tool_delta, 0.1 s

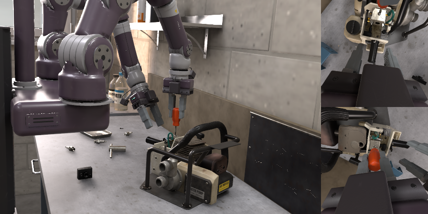R 70 268 1212, 1 100 0, -92 1 38, 25. L -5 321 1277, 43 82 -38, -66 0 -75, 50. Base. Camera 1394, 1 20 98, 100 -5 0

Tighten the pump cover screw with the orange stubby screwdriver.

R500500497500500478475 L500500500 B500500500
